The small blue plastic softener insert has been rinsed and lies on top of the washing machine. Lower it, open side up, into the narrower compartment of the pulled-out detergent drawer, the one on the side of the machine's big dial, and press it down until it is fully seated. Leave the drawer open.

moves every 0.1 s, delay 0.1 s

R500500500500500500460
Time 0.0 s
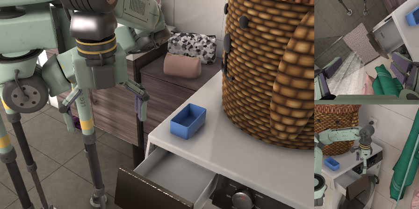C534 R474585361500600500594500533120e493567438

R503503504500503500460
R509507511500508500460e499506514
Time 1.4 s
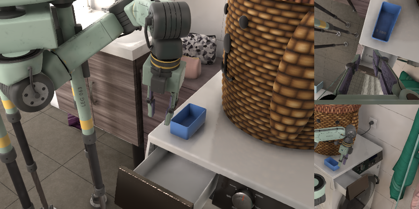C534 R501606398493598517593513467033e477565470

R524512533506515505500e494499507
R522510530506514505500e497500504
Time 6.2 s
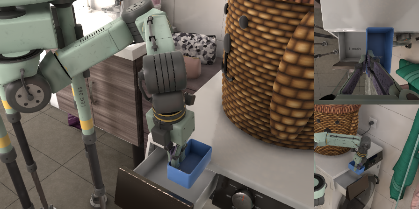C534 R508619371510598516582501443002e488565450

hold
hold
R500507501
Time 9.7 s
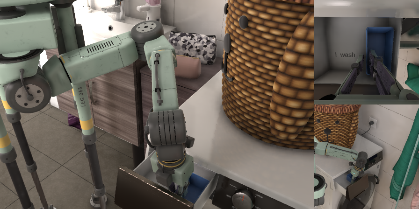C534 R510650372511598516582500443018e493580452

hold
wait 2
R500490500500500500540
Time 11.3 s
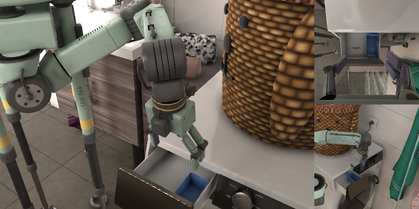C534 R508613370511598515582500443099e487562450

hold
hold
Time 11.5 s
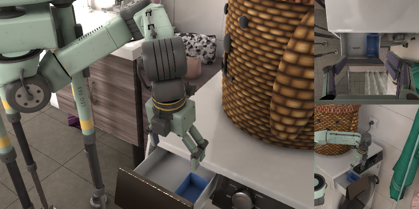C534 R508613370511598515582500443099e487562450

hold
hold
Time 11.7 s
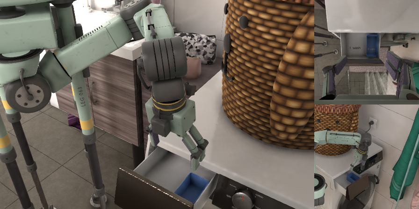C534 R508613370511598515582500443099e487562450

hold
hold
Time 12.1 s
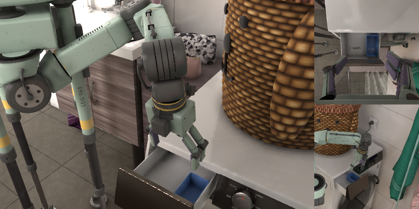C534 R508613370511598515582500443099e487562450

done
